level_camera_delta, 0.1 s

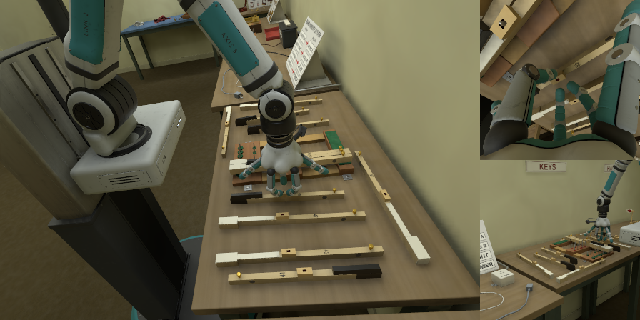R 34 485 479, 0 100 0, -8 0 -100, 26, tips 0 -21 146, 111 -36 131, 12 17 147, -12 17 146, -113 -37 129. Base. Camera 537, -11 61 78, 98 17 0

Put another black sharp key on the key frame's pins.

R501513499500500500492t500504500i502499498m497496500r502497500l500499500 B500500500
